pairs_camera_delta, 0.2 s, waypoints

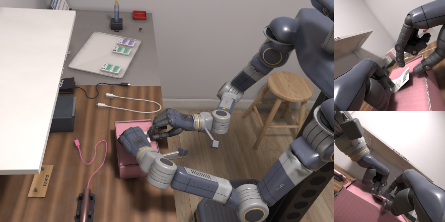R -45 77 1101, -87 45 22, -47 -57 -68, 7, tips 15 31 124, 15 63 125, 7 43 74, -10 40 66, -21 39 60. L -120 103 1097, -38 21 90, 35 93 -7, 0, tips 21 -44 80, 17 -47 124, 6 -44 75, -10 -40 67, -22 -39 60. Base. Camera 904, 10 -73 -68

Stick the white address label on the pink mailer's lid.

R: position x=+28 y=-12 z=-3 rotation rx=+0.1 ry=+0.9 rz=-0.9 grip=+1 thumb thumb_x=-1 thumb_y=+0 thumb_z=+0 index index_x=+0 index_y=+0 index_z=+0 middle middle_x=+0 middle_y=+0 middle_z=+0 ring ring_x=+0 ring_y=+0 ring_z=+0 little little_x=+0 little_y=+0 little_z=+0 | L: position x=-1 y=+4 z=+4 rotation rx=-0.5 ry=+0.3 rz=-0.3 thumb thumb_x=+0 thumb_y=+0 thumb_z=+0 index index_x=+0 index_y=+2 index_z=-1 middle middle_x=+0 middle_y=+0 middle_z=+0 ring ring_x=+0 ring_y=+0 ring_z=+0 little little_x=+1 little_y=+0 little_z=+0 | base forward=+0 left=+0 turn_left=+0.0
